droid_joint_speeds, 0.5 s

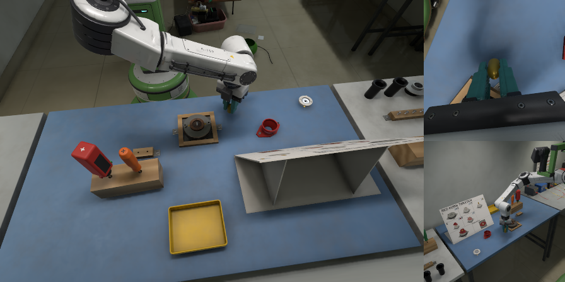R joints -5 79 -115 87 -101 65 -41, 620 355 44, 0 -1 -100, 66 75 0, 20. Torso joints 503. Base. Camera 1116 232 638, -52 6 -85, 12 99 -1

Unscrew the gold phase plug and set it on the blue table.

[-0.01, -0.06, -0.02, -0.07, -0.03, -0.04, 0.07, 1.00, 0.000, 0.000, 0.000, 0.000]
